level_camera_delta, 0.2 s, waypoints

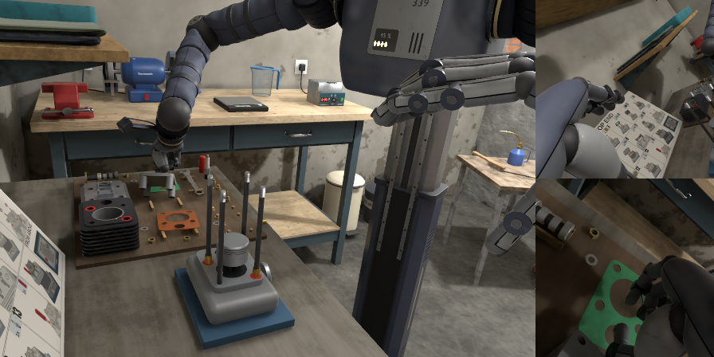R -242 404 957, 0 100 -2, -39 2 92, 11, tips 18 29 106, 17 67 108, 6 43 74, -10 40 66, -21 39 60. L 141 95 279, -51 76 39, 60 65 -47, 96, tips 15 12 123, 21 -106 124, 4 -106 125, -13 -107 122, -28 -104 102. Base. Camera 1286, 3 36 93, 100 -7 0

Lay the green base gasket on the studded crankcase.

R502521506503499500502t500499501i500500500m500500499l500500500 L498500500500500500500 B500500500
